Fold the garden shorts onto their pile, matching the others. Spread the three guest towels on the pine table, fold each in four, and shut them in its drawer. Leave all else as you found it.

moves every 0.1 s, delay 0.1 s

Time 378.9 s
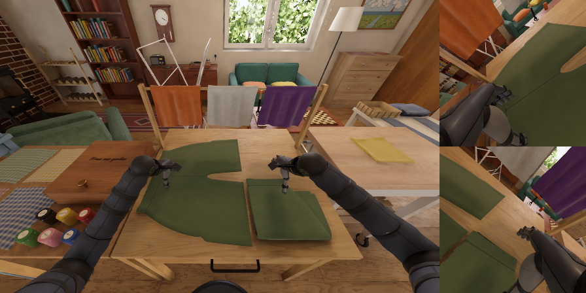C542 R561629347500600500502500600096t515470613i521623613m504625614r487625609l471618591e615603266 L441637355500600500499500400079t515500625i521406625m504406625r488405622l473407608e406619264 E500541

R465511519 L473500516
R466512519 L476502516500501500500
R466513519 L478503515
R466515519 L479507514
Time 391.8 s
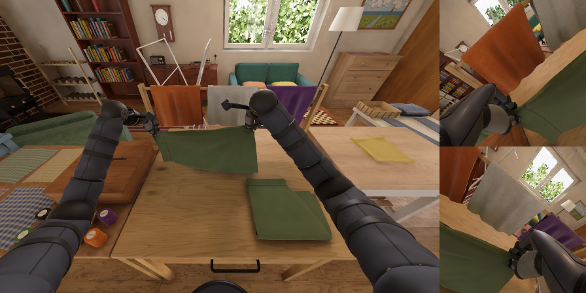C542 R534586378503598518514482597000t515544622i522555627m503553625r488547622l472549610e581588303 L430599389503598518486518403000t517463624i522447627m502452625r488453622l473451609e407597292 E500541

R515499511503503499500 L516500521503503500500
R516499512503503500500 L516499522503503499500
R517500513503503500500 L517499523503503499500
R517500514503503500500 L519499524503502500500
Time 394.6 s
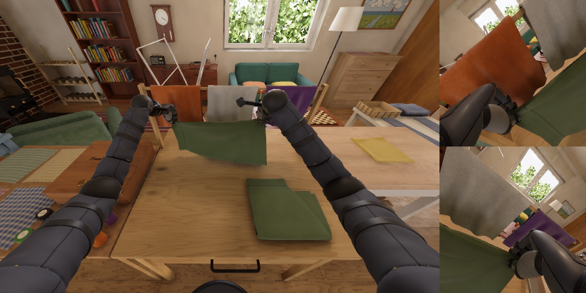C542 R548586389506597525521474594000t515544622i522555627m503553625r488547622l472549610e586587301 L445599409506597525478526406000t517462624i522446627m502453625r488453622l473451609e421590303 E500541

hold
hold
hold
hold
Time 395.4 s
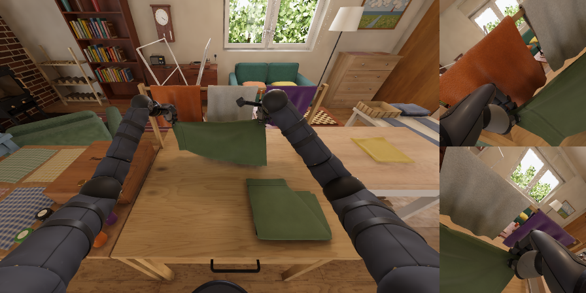C542 R548586389506597525521474594000t515544622i522555627m503553625r488547622l472549610e586587301 L445599409506597525478526406000t517462624i522446627m502453625r488453622l473451609e421590303 E500541

hold
hold
hold
hold
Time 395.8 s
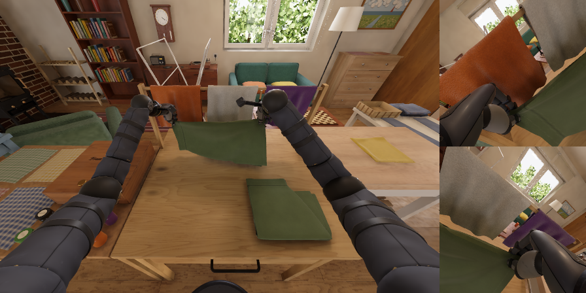C542 R548586389506597525521474594000t515544622i522555627m503553625r488547622l472549610e586587301 L445599409506597525478526406000t517462624i522446627m502453625r488453622l473451609e421590303 E500541

hold
hold
hold
hold
hold
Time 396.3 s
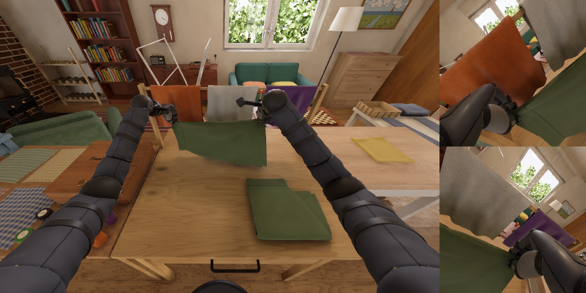C542 R548586389506597525521474594000t515544622i522555627m503553625r488547622l472549610e586587301 L445599409506597525478526406000t517462624i522446627m502453625r488453622l473451609e421590303 E500541

hold
hold
hold
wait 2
R499503497e503501498 L499503498
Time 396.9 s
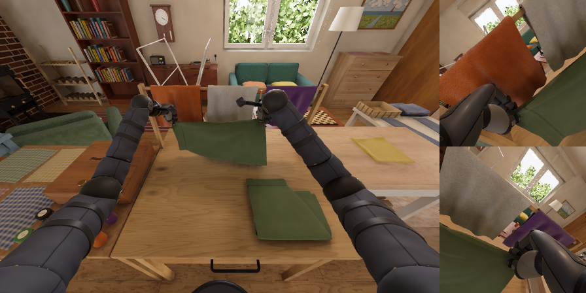C542 R548586389506597525521474594000t515544622i522555627m503553625r488547622l472549610e586587301 L445599409506597525478526406000t517462624i522446627m502453625r488453622l473451609e421590303 E500541

R498507493501501500500e504504496 L498507496
R496513489e504510493 L496512494501501500500
R495516487502501499500e504513492 L495515493
R494517486502501499500 L494516492501501499500
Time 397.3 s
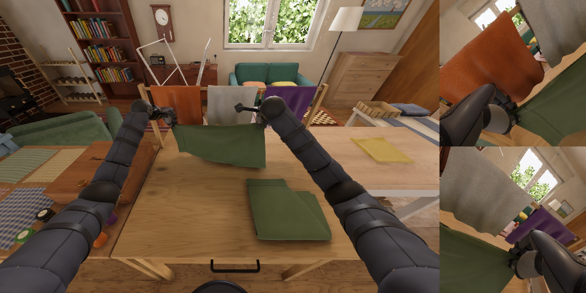C542 R546592385507596527522472593000t515544622i522555627m503553625r488547622l472549610e588591299 L443604407506596526478527406000t517462624i522446627m502453625r488453622l473451609e419594300 E500541

R493517486502501500500 L494515492501501499500
R493518486502501500500 L494514491501501500500
R494517485502502499500 L494514490501502500500t503464481
R494516485502502499500 L494513490
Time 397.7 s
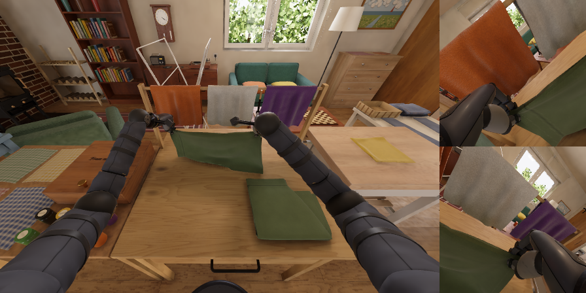C542 R543599379508595530524469592000t515544622i522555627m503553625r488547622l472549610e589597294 L441610403507596527476528407000t517462624i522446627m502453625r488453622l473451609e416599295 E500541

R493517485502501499500 L494513490501502500500
R493517485502501499500 L493512490
R493517484502502500500 L493512489500501500500
R493517484502502500500 L493512489501502500500
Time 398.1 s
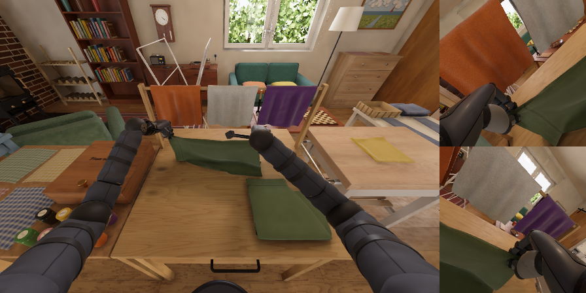C542 R540607373510594533526466590000t515544622i522555627m503553625r488547622l472549610e589603290 L438616399508596528474529408000t517462624i522446627m502453625r488453622l473451609e413603290 E500541

R493516484502502499500 L493512489
R492516485503502499500 L493512489500502499500
R492517485 L494512489500502499500i496527487
R493517484502501499500e501508491 L494512490501501500500
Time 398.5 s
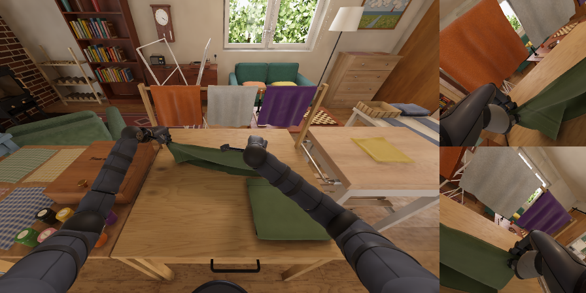C542 R537615366511593536528462588000t515544622i522555627m503553625r488547622l472549610e588609285 L435622394510595529471530409000t517462624i522446627m502453625r488453622l473451609e409607284 E500541

R493516485502502499500 L494512490501502500500
R493516485502502499500 L494512490501502500500
R493516485502502500500 L494513490501502500500
R493517485502502500500 L494513490
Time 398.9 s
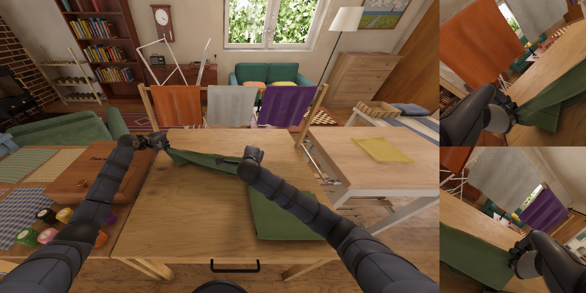C542 R534622360514591539530459586000t515544622i522555627m503553625r488547622l472549610e587613281 L432627390510595530469532410000t517462624i522446627m502453625r488453622l473451609e406610279 E500541

R493517484502502499500 L494512490500502500500
R493516484502502499500 L494512490500502500500
R493517485501502499500 L494512491501502499500
R493517485501502499500 L495513490501502499500
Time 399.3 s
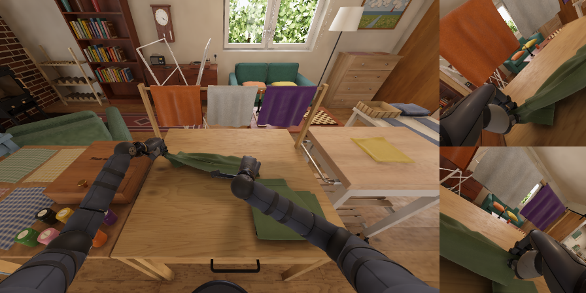C542 R531629353516590541532456584000t515544622i522555627m503553625r488547622l472549610e585617276 L430633386512594531467533412000t517462624i522446627m502453625r488453622l473451609e404612274 E500541

R493516484502502499500 L494513490501502500500
R493516484502502500500e497506491 L494512490501502500500
R493516484502502500500 L494512490501502500500
R493516484502502499500 L495512489500502500500
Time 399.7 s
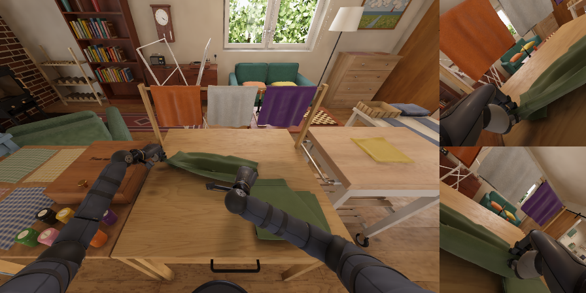C542 R528636347517589543534454582000t515544622i522555627m503553625r488547622l472549610e584620273 L428638382513594532465534413000t518462624i522445627m502454625r488453622l473451609e402614270 E500541

R492515483502502499500 L494512489501502499500
R492515483502502499500 L494512488501502499500
R492515483502502499500 L494512488501502500500
R493514482502502499500 L494512488501502500500
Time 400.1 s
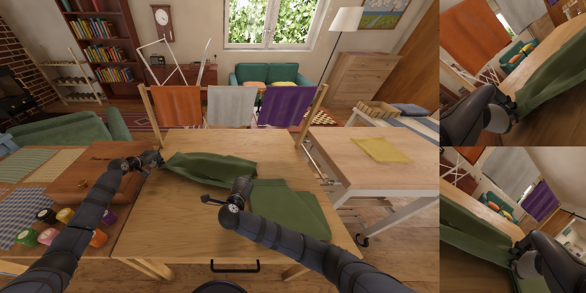C542 R524644339520587545536450579000t515544622i522555627m503553625r488547622l472549610e580625267 L425644377515593533462536415000t518461624i522445627m502454625r488453622l473451609e399615263 E500541

R493513483503502499500 L494512488501502499500
R494511486502502499500e495504495 L495509490501502499500
R496508490501501499500 L497507492
R498504495 L498504496
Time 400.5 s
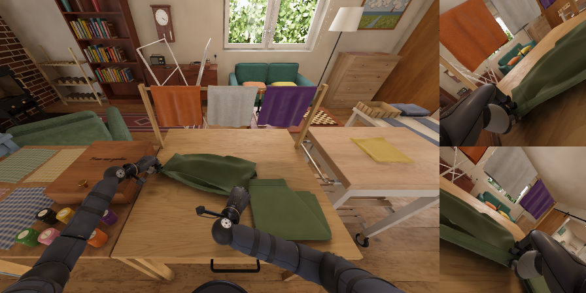C542 R522648333523585548537447576000t515544622i522555627m503553625r488547622l472549610e578627265 L423649372516593534460537416000t518461624i522445627m502454625r488453622l473451609e398616258 E500541

L500501499
hold
hold
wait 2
R501494500 L500496500
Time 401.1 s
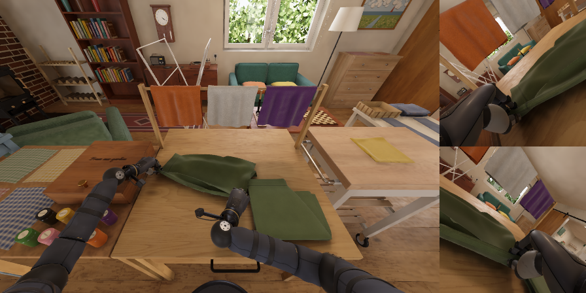C542 R521649332523585548537447577000t515544622i522555627m503553625r488547622l472549610e578627264 L423649372516593534460537416000t518461624i522445627m502454625r488453622l473451609e398616258 E500541

R501488501499500500500 L499491499501500500500
R500482501498499501500e499501499 L498486498502499500500
R500478501498498501500e497504495 L499483498502498499500
R501476501498498501500e495505493 L498481497
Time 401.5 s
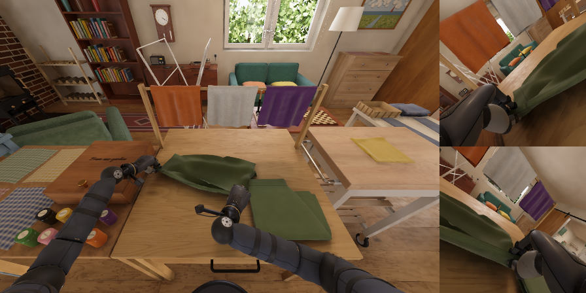C542 R522641333522586546536449578000t515544622i522555627m503553625r488547622l472549610e577627264 L423643372517592536462539417000t518461624i522445627m502454625r488453622l473451609e396616257 E500541

R501475501498498501500e493504493 L498481496501498499500
R501476500498498501500e491504494 L498481496502498499500
R501476500498498501500e490504495 L498481495502498499500
R501476500 L498481495502498499500
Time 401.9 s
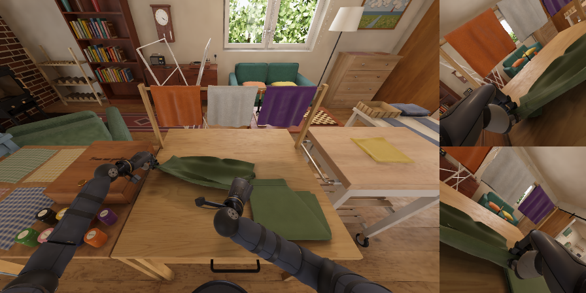C542 R522632333519588544535452581000t515544622i522555627m503553625r488547622l472549610e575629262 L422636370517591538464542416000t518461624i522445627m502454625r488453622l473451609e395615255 E500541

R501475499501498500500 L499482494503498499500
R501475499502497499500 L499481493503498499500
R501476498501497499500 L499481491503497499500
R501476497501498500500 L498481490503497499500
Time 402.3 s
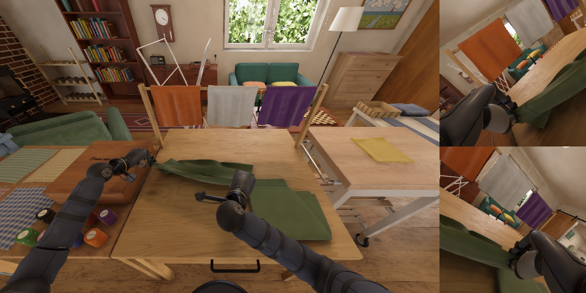C542 R522620333518588545531452582000t515544622i522555627m503553625r488547622l472549610e572628264 L421627367517589543469546417000t518461624i522445627m502454625r488453622l473451609e392615251 E500541

R500477496502498500500 L498482490503497499500
R500481496501498499500 L498485491503498499500
R500486497501498499500 L499489494
R500492499 L500494497501499500500
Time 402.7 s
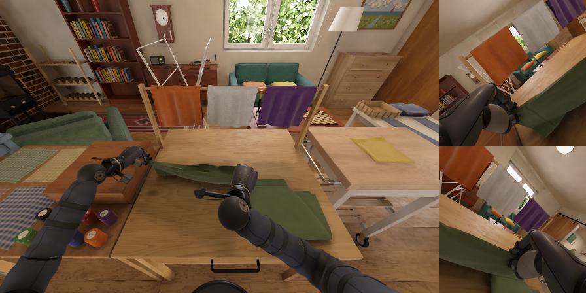C542 R522612332517587547528450582000t515544622i522555627m503553625r488547622l472549610e571627267 L421620364517587547472550418000t518461624i522445627m502454625r488453622l473451609e391614247 E500541

hold
R501500500 L500500500500500500500
hold
hold
hold
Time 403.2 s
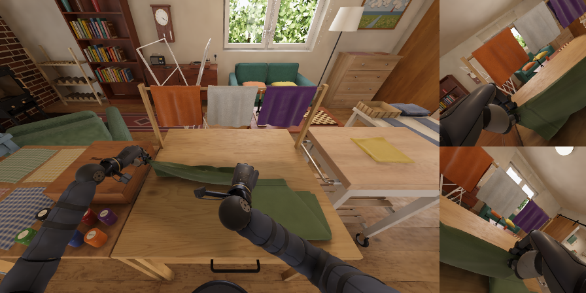C542 R522611332517586547528450582000t515544622i522555627m503553625r488547622l472549610e571627267 L421620363516587547472550418000t518461624i522445627m502454625r488453622l473451609e391615247 E500541

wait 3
L500500499
R501501497499500501500e503499501 L500500494
R502503495498499501500e505500498 L500501489499499500500
R503505493498498500500e503505488 L500503484499498500500
R503508491498497501500e500510479 L500505480499497501500
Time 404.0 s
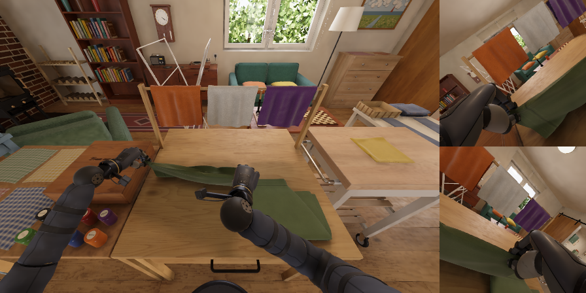C542 R523613330515588546527452583000t515544622i522555627m503553625r488547622l472549610e572628265 L421621359516587547473549417000t518461624i522445627m502454625r488453622l473451609e391615243 E500541

R503510490498497501500e499512474 L500506478499497501500
R503511489497497501500e499510474 L501507479498497500500
R503512489497497501500e503506478 L500507481498497500500
R502514490498498501500 L500508482498498501500
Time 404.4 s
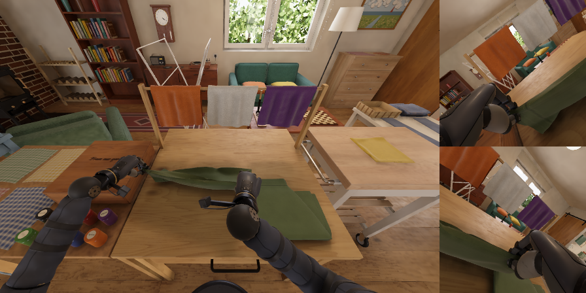C542 R524618325512590543524456587000t515544622i522555627m503553625r488547622l472549610e573632255 L420624350513588546477547415000t517461624i522445627m502454625r488453622l473451609e392617234 E500541

R502515489498498500500 L500510482498498501500
R502517488497499500500 L500512483
R501518488497499501500 L500513484498499500500
R501519489498499501500 L499514485498499500500
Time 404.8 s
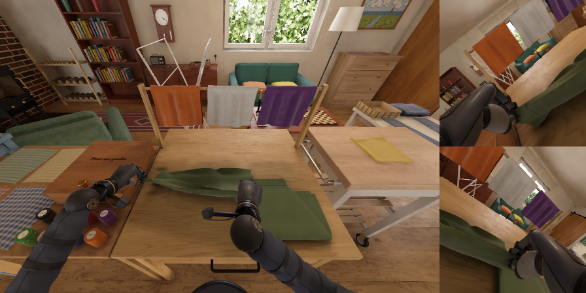C542 R524626320510591539522459589000t515544622i522555627m503553625r488547622l472549610e576633248 L420629343511589543479545413000t517461624i522445627m502454625r488453622l473451609e394618226 E500541

R501520489498499500500 L500515486498499501500
R501520489497498500500 L500515487498499501500
R501520490e512498489 L500515488498499500500
R501519491498499501500 L500516489498499500500
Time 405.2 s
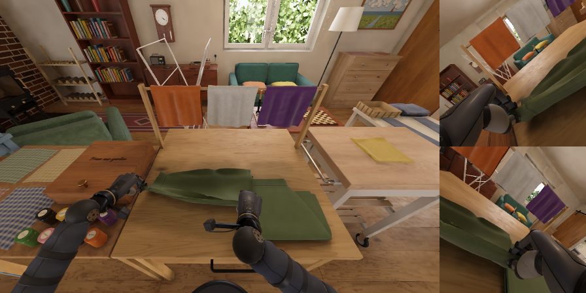C542 R524635316509593537520462590000t515544622i522555627m503553625r488547622l472549610e581632241 L420636337510591541480542412000t517461624i522445627m502454625r488453622l473451609e396618219 E500541

R501520491 L500518489498499501500
R501520491 L500519490498499501500
R501520492499499500500 L500519491498499500500
R500520493498499500500 L501520492497500500500
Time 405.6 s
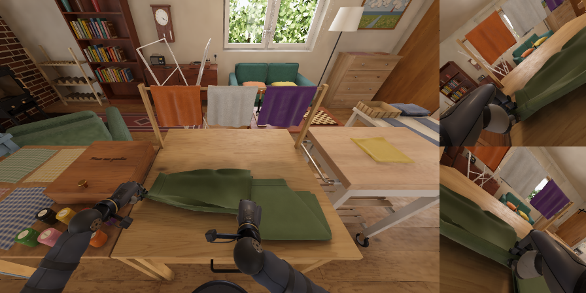C542 R525644312508593535520464591000t515544622i522555627m503553625r488547622l472549610e585632236 L420644332508592539481540410000t517461624i522445627m502454625r488453622l473451609e398619214 E500541

R500516494 L501516494498500501500
R501511496499500501500 L500512496
R501506498 L500506498499499500500
hold
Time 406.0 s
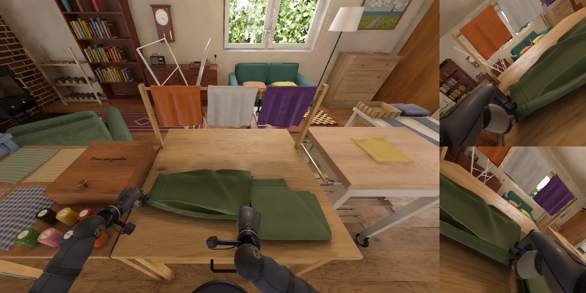C542 R525649310507594533520466592000t514544622i522555627m503553625r488547622l472549610e586631233 L420650330508593537481537409000t517461624i522445627m502454625r488453622l473451609e399619212 E500541

L500500501500500500500
L500500500
hold
R500497500 L500497500
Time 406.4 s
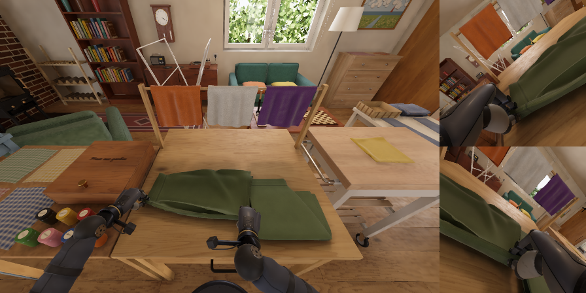C542 R525649310507594533520466592000t514544622i522555627m503553625r488547622l472549610e586631233 L420650330508593537481537409000t517461624i522445627m502454625r488453622l473451609e399619212 E500541

R500490501501500500500e501500506 L500493500
R500481502502499499500 L500487501501499500500
R500474504502499499500 L500481502502499500500
R500469505502499500500 L501476503503499499500
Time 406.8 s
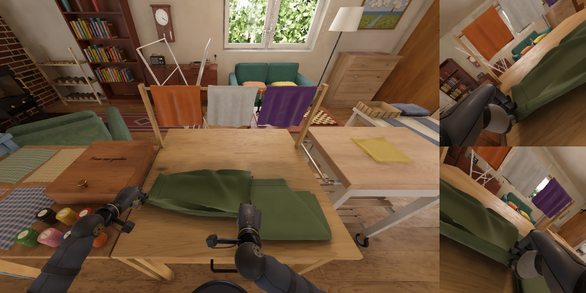C542 R524642311507593536519464591000t514544622i522555627m503553625r488547622l472549610e585632236 L420644331507592538482539410000t517461624i522445627m502454625r488453622l473451609e399619213 E500541

R501467507503499500500 L501476504502499499500
R501468508503499499500e493500518 L500477505502499500500
R501469510503499499500e493500521 L500477506502499500500e501503509
R501471511503499499500e492499520 L501478507502499500500
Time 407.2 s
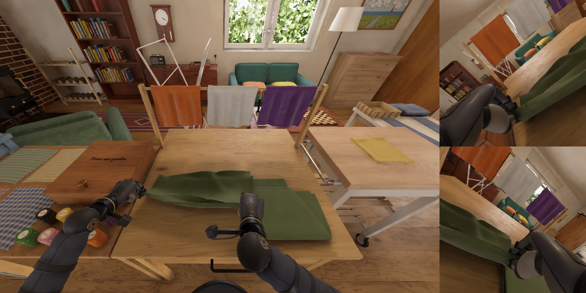C542 R525627315508591540517460590000t514544622i522555627m503553625r488547622l472549610e582632243 L421634333507591541484542411000t517461624i522445627m502454625r488453622l473451609e399620216 E500541

R501472512503499500500e492499519 L501479508502499499500
R501473512503499500500e492498520 L501480509502499499500
R501474513503499499500 L501481509503499500500
R501475514503499499500 L501482510503499500500
